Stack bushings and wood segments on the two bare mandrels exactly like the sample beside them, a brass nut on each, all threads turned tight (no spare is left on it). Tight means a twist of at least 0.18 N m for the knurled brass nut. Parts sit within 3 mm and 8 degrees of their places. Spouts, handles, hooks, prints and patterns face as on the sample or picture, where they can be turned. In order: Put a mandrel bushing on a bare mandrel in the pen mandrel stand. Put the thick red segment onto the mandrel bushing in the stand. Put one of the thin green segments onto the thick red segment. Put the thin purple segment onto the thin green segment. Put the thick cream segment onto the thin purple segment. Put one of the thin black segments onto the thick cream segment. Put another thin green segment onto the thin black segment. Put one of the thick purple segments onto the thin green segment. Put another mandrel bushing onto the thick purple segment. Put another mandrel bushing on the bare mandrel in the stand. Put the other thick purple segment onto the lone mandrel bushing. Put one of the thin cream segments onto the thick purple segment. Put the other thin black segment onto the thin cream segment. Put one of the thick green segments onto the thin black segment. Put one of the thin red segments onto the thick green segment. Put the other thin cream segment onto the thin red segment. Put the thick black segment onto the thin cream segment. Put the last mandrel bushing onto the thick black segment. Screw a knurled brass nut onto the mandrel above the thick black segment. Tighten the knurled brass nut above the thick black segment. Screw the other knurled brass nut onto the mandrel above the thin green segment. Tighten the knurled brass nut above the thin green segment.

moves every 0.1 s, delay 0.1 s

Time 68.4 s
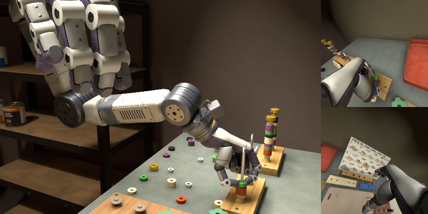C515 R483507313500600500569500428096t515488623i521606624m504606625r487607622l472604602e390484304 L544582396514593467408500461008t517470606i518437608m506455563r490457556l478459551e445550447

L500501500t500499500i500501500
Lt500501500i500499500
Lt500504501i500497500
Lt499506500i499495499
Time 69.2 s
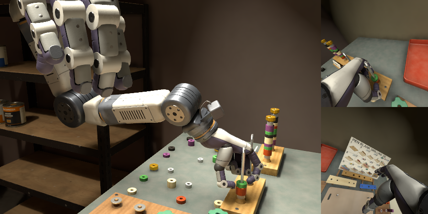C515 R483507313500600500569500428096t515488623i521606624m504606625r487607622l472604602e390484304 L544582396514593467408500461018t517477607i517430607m506457568r490458559l478459554e445550447

Lm500499505r500500503l500501504
L499499502r500500502l500500502
L496499508501500500500r500500502l500500502
L491499516502499501500
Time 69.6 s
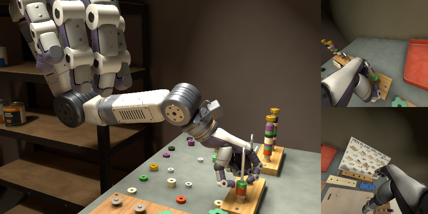C515 R483507313500600500569500428096t515488623i521606624m504606625r487607622l472604602e390484304 L544582396514593467408500461018t517476606i517430608m506456574r490459564l478461558e444550447

L484499526506499503500
L477499535510499505500r500501501
L472500541513498506500
L471501544513498506500
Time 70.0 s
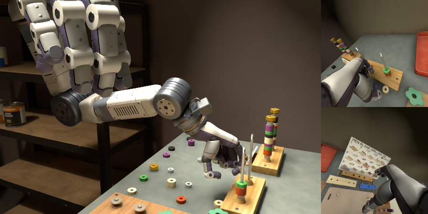C515 R483507313500600500569500428096t515488623i521606624m504606625r487607622l472604602e390484304 L536582407510597476408500460018t517476606i517430608m506456574r490460566l479461559e441550453

L471502545512498505500e482500530
L471503545510498505500e481498532
L471504546509497504500e478497532
L472504547507497504500
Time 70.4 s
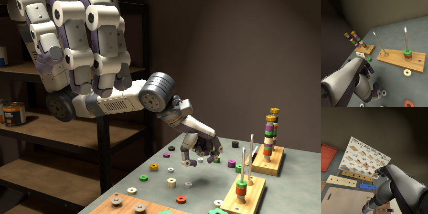C515 R483507313500600500569500428096t515488623i521606624m504606625r487607622l472604602e390484304 L525583426504600491410500457018t517476606i517430608m506456574r490460566l479461559e433551464

L473505547505498503500
L474505547504498502500
L474506549503498502500
L476506549502498501500e468486531
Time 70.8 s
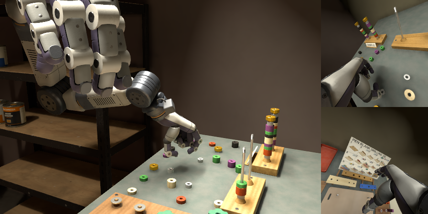C515 R483507313500600500569500428096t515488623i521606624m504606625r487607622l472604602e390484304 L514585445501600498411500454018t517476606i517430608m506456574r490460566l479461559e422548476

L478508549501498501500e469484529
L481510546e471485525
L487510535500498500500e479489516
L493510523
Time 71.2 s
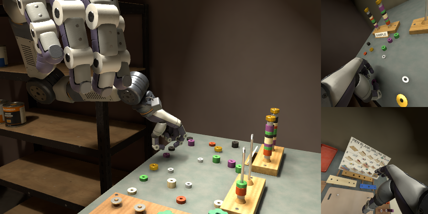C515 R483507314500600500569500428096t515488623i521606624m504606625r487607622l472604602e390484304 L506588464500600500412500452018t517476606i517430608m506456574r490460566l479461559e410543488

L497507511
hold
hold
L500500500
hold
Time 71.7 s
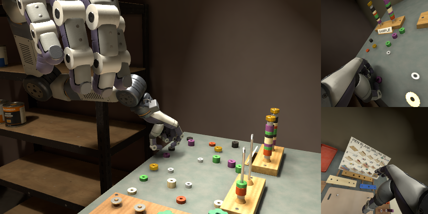C515 R483507313500600500569500428096t515488623i521606624m504606625r487607622l472604602e390484304 L504590468500600500413500451018t517476606i517430608m506456574r490460566l479461559e406541490

L500503500
L500509500
L500513500
L500514499
L500512500
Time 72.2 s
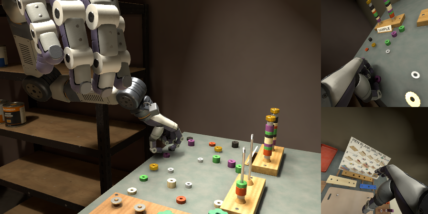C515 R483507313500600500569500428096t515488623i521606624m504606625r487607622l472604602e390484304 L504593468500600500413500451018t517476606i517430608m506456574r490460566l479461559e406541489

L500509500
L501505500
hold
hold
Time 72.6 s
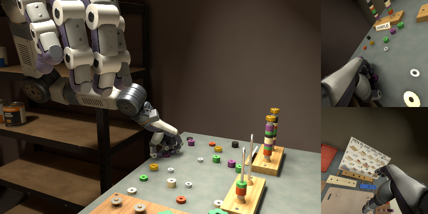C515 R483507313500600500569500428096t515488623i521606624m504606625r487607622l472604602e390484304 L504597468500600500413500451017t517476606i517431607m506456574r490460566l479461559e406542488

L500501500t501495500i501505500
hold
hold
Li500504501
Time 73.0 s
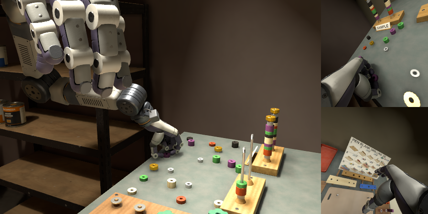C515 R483507313500600500569500428096t515488623i521606624m504606625r487607622l472604602e390484304 L505597468500600500413500451012t517472606i518435607m506456574r490460566l479461559e406542488

Li500504501
Lt500498500i500504500
Lt500501499i500501499
Lt500498498i500502498m500500498r500500498l500500498
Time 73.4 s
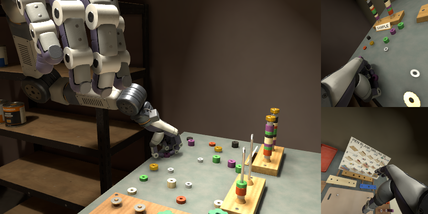C515 R483507313500600500569500428096t515488623i521606624m504606625r487607622l472604602e390484304 L505597468500600500413500451009t517471607i518437608m506456574r490460566l479461559e406542488

Lt500497498i500503498m500500497r500500497l501500497
Lt501496499i501504499m500500497
Lt500497499m500500497r500500497l501499497
Lt500497499i501505499m500500497r500500497
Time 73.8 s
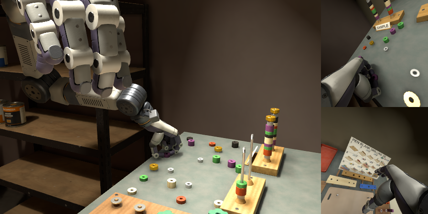C515 R483507313500600500569500428096t515488623i521606624m504606625r487607622l472604602e390484304 L504597468500600500413500451008t518470606i518437607m507456571r490460563l479461557e406542488

Lm500500497l500500498
Lm500500497r500500497l500500498
L501499499
L501495498m500500497r500499497l500499498
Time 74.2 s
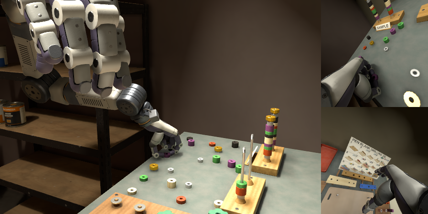C515 R483507313500600500569500428096t515488623i521606624m504606625r487607622l472604602e390484304 L504597468500600500413500451008t518469606i518437607m507456567r490460560l479460554e406542488

L504489494
L507481488m500500497l500499498
L513476477500501500500r499499499
L518472467500502500500e529508490
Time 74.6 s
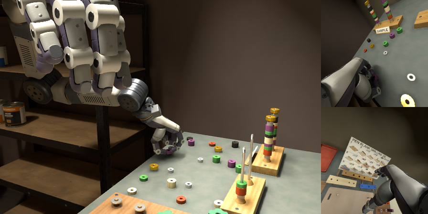C515 R483507314500600500569500428096t515488623i521606624m504606625r487607622l472604602e390484304 L506592465500600500413500451008t518469606i518437608m507456564r491459557l479459552e407543488

L523471459i501506498m500499499r499499499l500499499e538509485
L525472455500502500500
L526474454500502501500
L525476454500503501500r500498499
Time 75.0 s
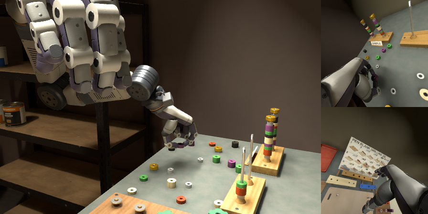C515 R483507313500600500569500428096t515488623i521606624m504606625r487607622l472604602e390484304 L515581448500600500411500454008t518469606i518437608m507455563r490458556l478458551e420546482

L525476454500503500500
L525478453
L526478453500502500500
L526478453500502500500e541496465
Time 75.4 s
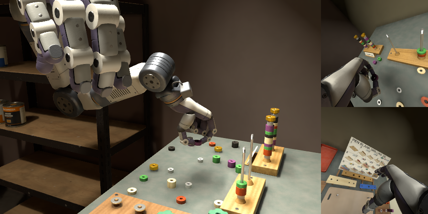C515 R483507314500600500569500428096t515488623i521606624m504606625r487607622l472604602e391484304 L525572430500600500410500456008t518469606i518437608m507455563r490457556l478458551e437548469

L527478453500503500500
L526480453
L526481453500502500500
L525481454500502499500
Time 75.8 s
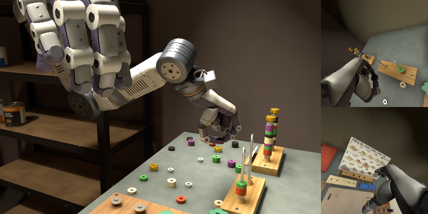C515 R483507314500600500569500428096t515488623i521606624m504606625r487607622l472604602e391484304 L535563412499600500409499459008t518469606i518437608m507455563r490457556l478458551e452546454

L521485461
L516490470499501500500
L510495482499501500500
hold
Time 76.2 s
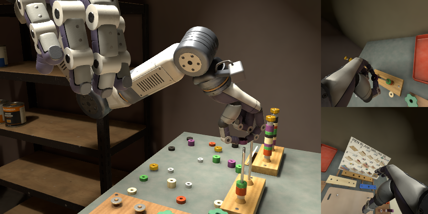C515 R483507313500600500569500428096t515488623i521606624m504606625r487607622l472604602e391484304 L543558397500600500408500461008t518469606i518437608m507455563r490457556l478458551e462541440

hold
L499500500
hold
hold
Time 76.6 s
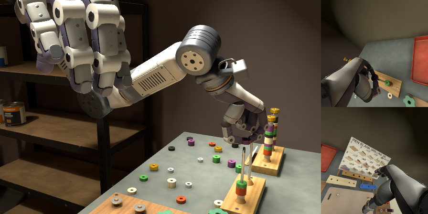C515 R483507314500600500569500428096t515488623i521606624m504606625r487607622l472604602e391484304 L544558396500600500408500461008t518469606i518437608m507455563r490457556l478458551e463540439

hold
L500503500
L500505501
L500506501
L500505500
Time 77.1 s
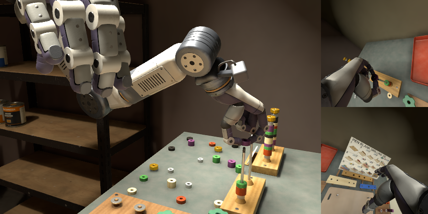C515 R483507313500600500569500428096t515488623i521606624m504606625r487607622l472604602e391484304 L544559396500600500408500461008t518469606i518437608m507455563r490457556l478458551e463541439

L500504499
L500505500
L500508500
L500511500
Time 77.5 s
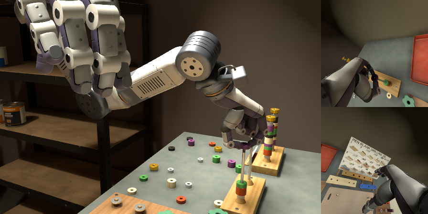C515 R483507313500600500569500428096t515488623i521606624m504606625r487607622l472604602e391484304 L544561396500600500408500461008t518469606i518437608m507455563r490457556l478458551e462541439

L500514500496500498500
L500517501491500496500
L500521501486500494500e480511518
L500524501483500493500
